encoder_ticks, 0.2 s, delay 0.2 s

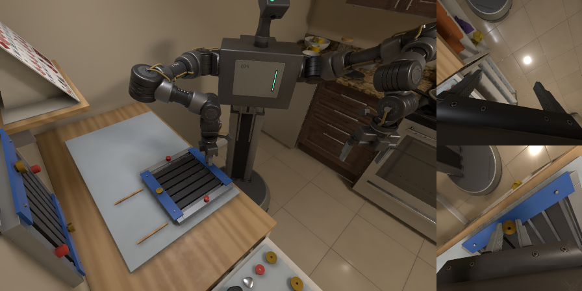R joints 100 27 -113 130 -70 -5 -102, 393 -189 918, 0 0 -100, 92 38 0, 27. L joints 133 38 -131 102 -73 30 146, 518 345 1119, 0 0 -100, 0 100 0, 110. Torso joints 753. Base. Camera 1080 -122 1621, -75 -3 -66, -8 100 4
3180,2355,762,3531,1248,1987,890,27,3566,2479,562,3205,1222,2390,3713,110,753,0,0,2048

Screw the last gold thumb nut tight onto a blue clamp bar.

3168,2354,758,3524,1250,1974,883,17,3566,2478,561,3204,1222,2391,3712,110,753,0,0,2048
